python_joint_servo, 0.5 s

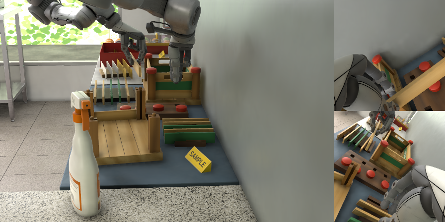R joints 51 59 -67 106 85 -42 -22, 603 -190 1001, 0 2 -100, 31 95 2, 13, tips 16 36 134, 26 65 135, 6 65 135, -11 44 71. L joints 26 42 -59 122 6 -77 68, 548 140 981, 7 -1 -100, -99 12 -7, 2, tips 17 -42 134, 25 -60 135, 6 -60 135, -11 -46 61. Torso joints 910. Base. Camera 229 -1400 1336, 26 91 -33, 96 -27 1
right.servo_j([0.884, 1.036, -1.171, 1.853, 1.484, -0.729, -0.390])
right.gripper.move(0.013)
right.move_thumb(0.016, 0.036, 0.134)
right.move_index(0.026, 0.065, 0.135)
right.move_middle(0.006, 0.065, 0.135)
right.move_ring(-0.011, 0.044, 0.071)
left.servo_j([0.460, 0.730, -1.038, 2.126, 0.098, -1.345, 1.195])
left.gripper.move(0.002)
left.move_thumb(0.017, -0.042, 0.134)
left.move_index(0.025, -0.060, 0.135)
left.move_middle(0.006, -0.060, 0.135)
left.move_ring(-0.011, -0.046, 0.061)
torso.move(0.910)
base.move(0.000, 0.000, 0.000)

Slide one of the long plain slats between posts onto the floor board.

right.servo_j([0.873, 1.059, -1.161, 1.850, 1.508, -0.726, -0.412])
right.move_thumb(0.017, 0.036, 0.134)
right.move_index(0.026, 0.064, 0.135)
right.move_ring(-0.011, 0.043, 0.071)
left.servo_j([0.480, 0.686, -1.051, 2.143, 0.088, -1.408, 1.202])
left.gripper.move(0.000)
left.move_thumb(0.014, -0.060, 0.127)
left.move_index(0.024, -0.052, 0.131)
left.move_middle(0.006, -0.052, 0.131)
left.move_ring(-0.011, -0.045, 0.061)
base.move(0.000, 0.000, -0.001)
